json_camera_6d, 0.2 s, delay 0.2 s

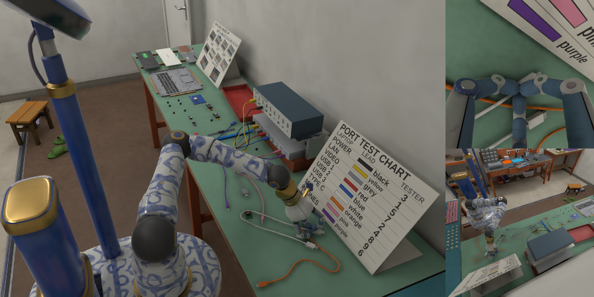R 297 270 1198, 52 74 43, 29 31 -90, 5, tips 0 -10 133, 8 4 131, -11 6 132. Base. Camera 1722, -3 -82 -57
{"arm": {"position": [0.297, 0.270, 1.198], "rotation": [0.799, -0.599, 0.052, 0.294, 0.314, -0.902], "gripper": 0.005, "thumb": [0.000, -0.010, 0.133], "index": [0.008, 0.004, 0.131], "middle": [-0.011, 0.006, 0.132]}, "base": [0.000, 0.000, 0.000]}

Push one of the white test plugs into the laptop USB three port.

{"arm": {"position": [0.299, 0.269, 1.199], "rotation": [0.797, -0.601, 0.050, 0.296, 0.317, -0.901], "gripper": 0.000, "thumb": [0.000, -0.005, 0.129], "index": [0.001, 0.001, 0.128], "middle": [-0.004, 0.003, 0.128]}, "base": [0.000, 0.000, 0.000]}
